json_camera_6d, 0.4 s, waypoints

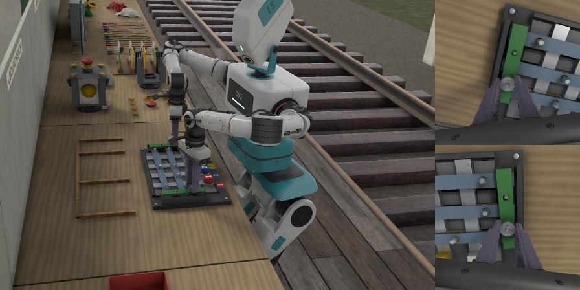R -174 -17 2013, -7 89 44, -6 -45 89, 25. L -88 142 1705, -7 89 45, -58 -40 71, 25. Base. Camera 953, 7 -89 -44
{"right": {"position": [-0.174, -0.017, 2.013], "rotation": [-0.996, -0.039, -0.083, -0.057, -0.447, 0.893], "gripper": 0.025}, "left": {"position": [-0.088, 0.142, 1.705], "rotation": [-0.808, 0.209, -0.550, -0.584, -0.402, 0.705], "gripper": 0.025}, "base": [0.000, 0.000, 0.000]}

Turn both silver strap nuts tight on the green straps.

{"right": {"position": [-0.175, -0.017, 2.013], "rotation": [-0.653, -0.377, 0.657, 0.754, -0.242, 0.610], "gripper": 0.000}, "left": {"position": [-0.088, 0.142, 1.705], "rotation": [-0.971, -0.172, 0.164, 0.223, -0.419, 0.880], "gripper": 0.000}, "base": [0.000, 0.000, 0.000]}
